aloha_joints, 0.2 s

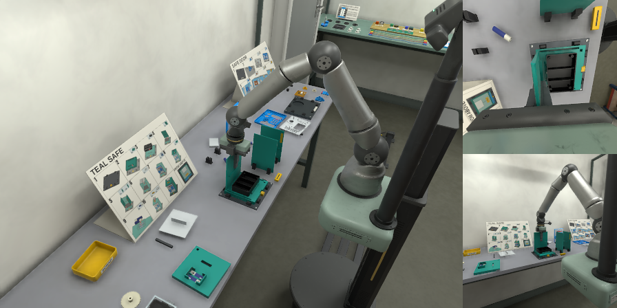R joints -13 30 3 109 -2 41 108, 507 131 111, 0 0 -100, -100 1 0, 3. Torso joints 521. Camera 50 1105 989, 35 -71 -61, -89 -46 3
[-0.230, 0.521, 0.053, 1.908, -0.040, 0.714, 1.883, 0.03, 0.521]

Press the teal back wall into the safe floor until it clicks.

[-0.228, 0.521, 0.052, 1.910, -0.039, 0.712, 1.880, 0.18, 0.521]
